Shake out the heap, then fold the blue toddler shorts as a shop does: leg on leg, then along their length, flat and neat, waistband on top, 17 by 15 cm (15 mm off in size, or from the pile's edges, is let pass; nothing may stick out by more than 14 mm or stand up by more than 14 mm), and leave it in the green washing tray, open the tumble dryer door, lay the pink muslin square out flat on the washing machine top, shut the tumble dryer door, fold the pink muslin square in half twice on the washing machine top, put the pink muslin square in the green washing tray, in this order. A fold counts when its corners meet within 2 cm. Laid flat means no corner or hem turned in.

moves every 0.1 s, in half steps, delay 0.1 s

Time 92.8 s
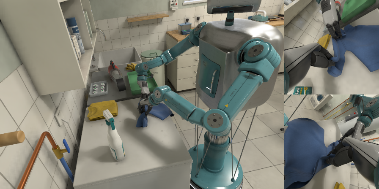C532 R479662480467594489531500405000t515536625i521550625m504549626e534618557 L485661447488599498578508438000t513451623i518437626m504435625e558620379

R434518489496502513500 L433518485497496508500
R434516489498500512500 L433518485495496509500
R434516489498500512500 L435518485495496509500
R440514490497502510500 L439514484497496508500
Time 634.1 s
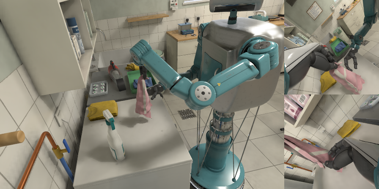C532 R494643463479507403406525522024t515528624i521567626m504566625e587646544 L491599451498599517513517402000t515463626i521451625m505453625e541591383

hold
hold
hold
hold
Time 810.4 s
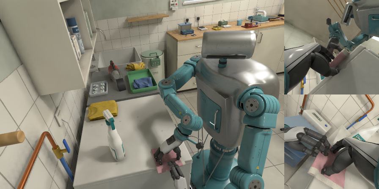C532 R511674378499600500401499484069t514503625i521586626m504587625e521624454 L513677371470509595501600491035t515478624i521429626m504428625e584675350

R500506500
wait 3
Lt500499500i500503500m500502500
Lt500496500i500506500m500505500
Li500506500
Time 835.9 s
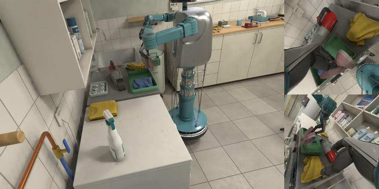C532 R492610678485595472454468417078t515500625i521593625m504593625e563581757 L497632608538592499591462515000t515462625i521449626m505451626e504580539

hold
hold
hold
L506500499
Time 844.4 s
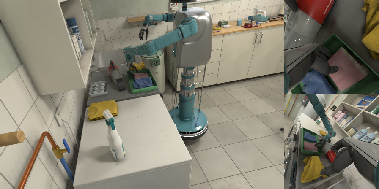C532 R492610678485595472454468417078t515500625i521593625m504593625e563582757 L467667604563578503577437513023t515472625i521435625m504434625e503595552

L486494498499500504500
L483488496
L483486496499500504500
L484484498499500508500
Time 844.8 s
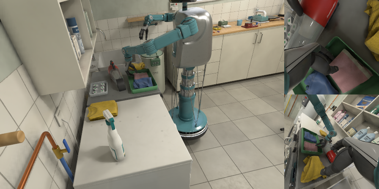C532 R492610678485595472454468417078t515500625i521593625m504593625e563582757 L464665603561579503578439514022t515472625i521435625m504435625e503594553

L486482498498500514500
L488480498498500514500
L492480497498500514500
L492480497498500512500e498480486
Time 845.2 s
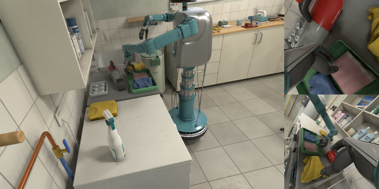C532 R492610678485595472454468417078t515500625i521593625m504593625e563582757 L461661602553585502584448514022t515472625i521435625m504435625e503591550

L494482499497500510500
L494486501499500506500
L496490499499500504500
hold
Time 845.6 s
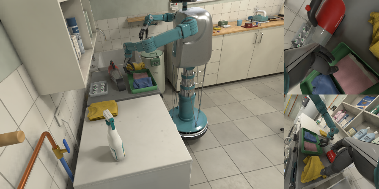C532 R492610678485595472454468417078t515500625i521593625m504593625e563581757 L459658602548588500587453515022t515472625i521435625m504435625e502588549

hold
hold
L502494500501500504500t500505500i500494500m500494500
L506484499501502508500t500511500i500489500m500489500
L509472495502502512500t500516500i500484500m500484500
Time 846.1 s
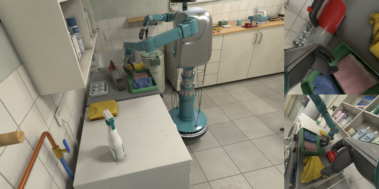C532 R492610678485595472454468417078t515500625i521593625m504593625e563581757 L459657602546589500588455515027t515474625i521432625m504432625e502588547

L513464490500502514500t500518500i500483500m500482500
L518458483500502518500t500519500i500482500m500482500
L525454476501502520500t500519499i500484500m500482500
L530452470501502520500t500518499i500485500m500482500
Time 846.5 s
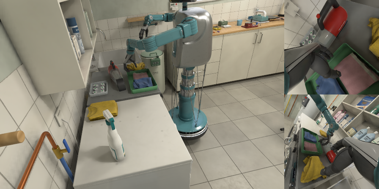C532 R492610678485595472454468417078t515500625i521593625m504593625e563581757 L462650600535594500593465513070t515495625i521411625m504410625e505583537

L531452463500502518500t500514498i500489500m500486500
L531460458500500514500e524474442
L530466452500498512500i500495499
L529474446499498508500i500497499
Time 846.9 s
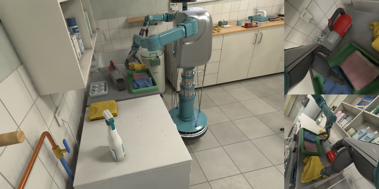C532 R492610678485595472454468417078t515500625i521593625m504593625e563582757 L468641591522598500597478513096t515511623i521397625m504394626e510579525

L529476444501498506500
L529478444501498506500
L528480442501498506500
L528482442501498506500
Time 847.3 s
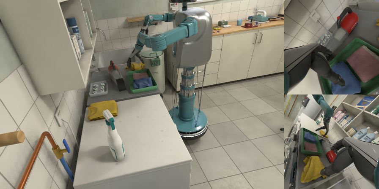C532 R492610678485595472454468417078t515500625i521593625m504593625e563582757 L474636580516599501598484514096t515512623i521395625m504394625e519577513

L526484442499498506500
L526484442499498506500
L526484442501498504500
L525486446501498504500
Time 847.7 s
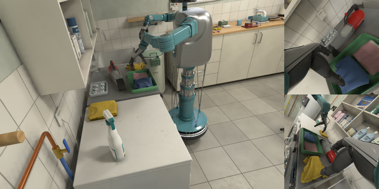C532 R492610678485595472454468417078t515500625i521593625m504593625e563582757 L480632567511599501598489515096t515512623i521395625m504394625e531575502

L522488455499498504500
L516492466
L511494476500500502500
L504496487
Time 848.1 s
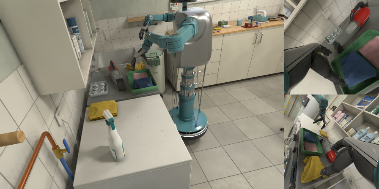C532 R492610678485595472454468417078t515500625i521593625m504593625e563582757 L484630559509600501598491516096t515512623i521395625m504394625e540574497

hold
L500500500
hold
hold
hold
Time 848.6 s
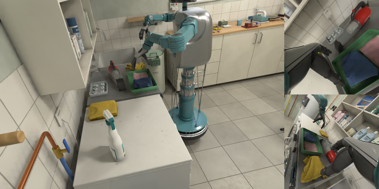C532 R492610678485595472454468417078t515500625i521593625m504593625e563582757 L484630558508600502598492516096t515512623i521395625m504394625e540574496

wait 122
L500502500t500498501i500501501
L496506503t500489502i500506501m500506500
L493510509t500483502i500512501m500511500e487494506
L488518516t500486501i500513500m500511500e479502511
L485524520500500502500t500491500i500511500m500512500e474506516
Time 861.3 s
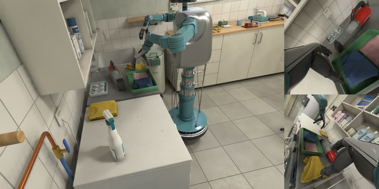C532 R492610678485595472454468417078t515500625i521593625m504593625e563582757 L483631559508600502598492516081t515500625i521405626m504402625e538574498

L481530523499500504500t500492499i500510500m500512500e470514518
L479532525t500490500i500512500m500512500
L477534527t500489500i500511500m500512500
L478536529501500504500t500489500i500511500m500512500
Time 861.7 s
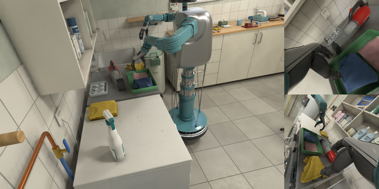C532 R492610678485595472454468417078t515500625i521593625m504593625e563582757 L479637564507600501598493516057t515489625i521419626m504416626e531577502

L478536529t500491500i500512500m500512500
L479536527499500504500t500491500i500513500m500513500
L479536525499500504500t500490500i500513500m500513500
L479538525499500506500t500489500i500506500m500513500
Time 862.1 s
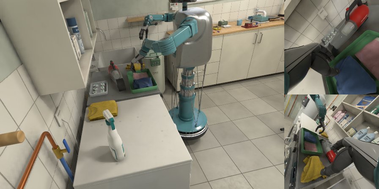C532 R492610678485595472454468417078t515500625i521593625m504593625e563582757 L474645569504600500599496517031t515478625i521433626m504431626e525582508

L481540523t500489500i500507500m500506500
L483542521499500506500t500495500m500505500
L486544516t500497499i500502499m500501499e485518520
L487546512t500495499i500504499m500503499
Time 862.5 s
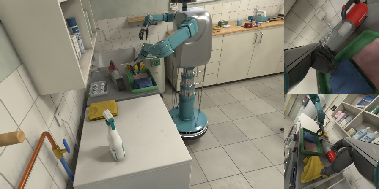C532 R492610678485595472454468417078t515500625i521593625m504593625e563582757 L470654574501600500599499517011t515467625i521441626m504440626e521587513

L489540510t500498500i500501500m500501500
L493536507
L495528505i500499500
L496522501
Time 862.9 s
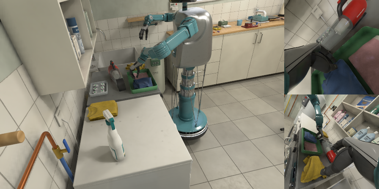C532 R492610678485595472454468417078t515500625i521593625m504593625e563582757 L468662576500600500599500517008t515465625i521442626m504442626e519591516

hold
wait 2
L500500500
hold
L500504500
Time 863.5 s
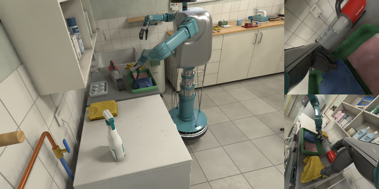C532 R492610678485595472454468417078t515500625i521593625m504593625e563582757 L468664576500600500599500517008t515465625i521442625m504442626e519591516

L500508500
L500510500
L500510500
L500510500
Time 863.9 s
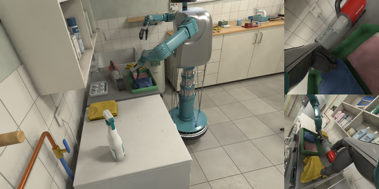C532 R492610678485595472454468417078t515500625i521593625m504593625e563582757 L468665576500600500599500517008t515465625i521442625m504442626e519592516

L500510500
L500508500
L500508500
L500510500
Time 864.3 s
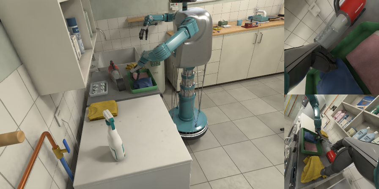C532 R492610678485595472454468417078t515500625i521593625m504593625e563582757 L468667576500600500599500517008t515465625i521442625m504442626e519593517

L500510500
L500510500
L502510500
L502510500
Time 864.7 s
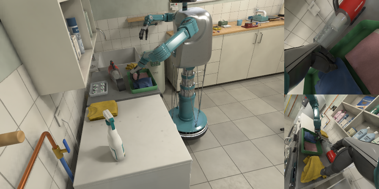C532 R492610678485595472454468417078t515500625i521593625m504593625e563582757 L468669576500600500599500517008t515465625i521442625m504442626e520595517

L500510500
L500510500
L500510500
L500512500
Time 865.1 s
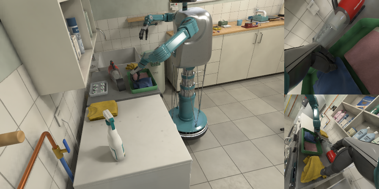C532 R492610678485595472454468417078t515500625i521593625m504593625e563582757 L468671576500600500599500517008t515465625i521442625m504442626e520595518

L500514500
L500500500t501499499
Lm500499500
hold
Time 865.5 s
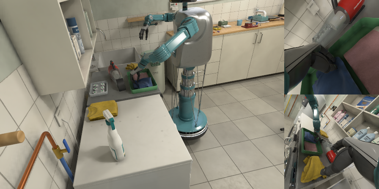C532 R492610678485595472454468417078t515500625i521593625m504593625e563582757 L468671576500600500599500517008t515465624i521442625m504442626e520595518

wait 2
Li501499501
hold
L502504498t501500501
L502508498
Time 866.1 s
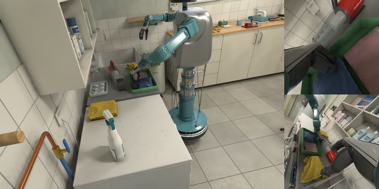C532 R492610678485595472454468417078t515500625i521593625m504593625e563582757 L468671576500600500599500517008t515465624i522441626m504441625e520596517

hold
L500508500i499500500
Lt501500500m501500500
hold
L502510500
Li500499499
hold
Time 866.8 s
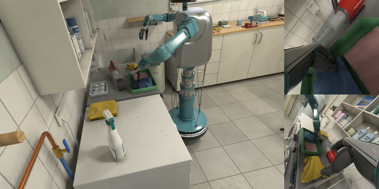C532 R492610678484595472454468417078t515500625i521593625m504593625e563582757 L468671576500600500599500517008t515465624i521442626m505442625e520596518

Lm499500500
hold
hold
L500502500
Li500500501
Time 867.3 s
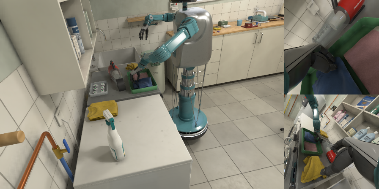C532 R492610678485595472454468417078t515500625i521593625m504593625e563582757 L468671576500600500599500517008t515464624i521441625m504442625e520596518

L502498498
L502492500
L500486500t501501500i500501500
L500480500t501501500
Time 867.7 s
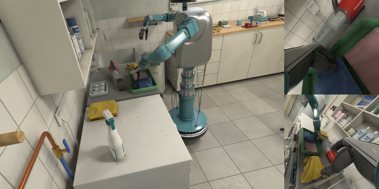C532 R492610678485595472454468417078t515500625i521593625m504593625e563582757 L468670576500600500599500517008t516464624i521441626m504442625e520595517

L500472500t500501500
L500466500t499500500
L500464498
L500466500
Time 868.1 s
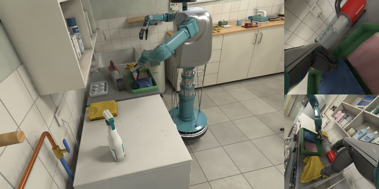C532 R492610678485595472454468417078t515500625i521593625m504593625e563582757 L468663576500600500599500517008t515465624i521442626m504442625e520592515

L500478500
hold
hold
hold
L500492500t500505500i500494500m500494500
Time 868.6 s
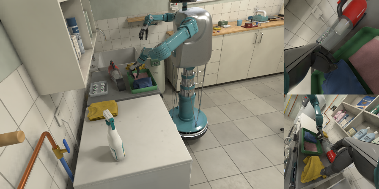C532 R492610678485595472454468417078t515500625i521593625m504593625e563582757 L468660576500600500599500517008t515465624i521442626m504442625e520591515

L500484500t500511500i500489500m500489500
L501472496t500516500i500484500m500486500
L505464493t500518500i500482500m500484500e504476487
L511456488t500519500i500482500m500483501e508472483
